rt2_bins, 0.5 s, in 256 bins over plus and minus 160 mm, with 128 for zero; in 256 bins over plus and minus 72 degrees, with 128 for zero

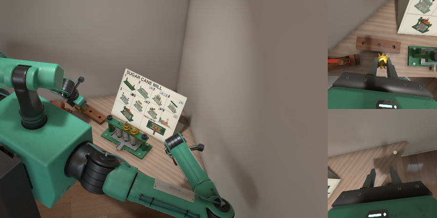R 488 -401 173, 29 -30 -91, -72 -69 0, 41. L 531 278 123, 40 -5 -92, -12 -99 0, 25. Base. Camera -394 -699 1443, 63 33 -71, 54 -84 8

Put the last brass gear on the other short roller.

0 128 128 128 128 128 128 159 135 47 161 128 127 120 255 128 128 128
